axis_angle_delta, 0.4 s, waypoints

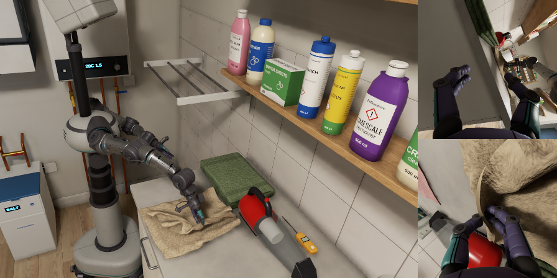R 271 -669 53, 22 -48 -85, -4 86 -50, 0, tips 0 -5 97, 8 4 98, -8 0 97. L 321 -176 23, 38 -92 -8, -43 -25 87, 45, tips 0 29 96, 8 -28 97, -8 -28 97. Camera -66 -1328 843, 40 76 -51, 90 -43 6

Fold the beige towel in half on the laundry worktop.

right position: 0.0 -1.9 -1.3; rotation: -0.80 -0.59 0.00 4.9; gripper: 0.1; thumb: 0.0 2.3 -1.5; index: 0.0 -1.8 -1.1; middle: 0.0 -1.6 -1.0
left position: 0.0 0.0 0.0; rotation: -0.43 -0.79 0.43 0.2; gripper: 4.6; thumb: 0.0 0.0 0.0; index: 0.0 0.0 0.0; middle: 0.0 0.0 0.0
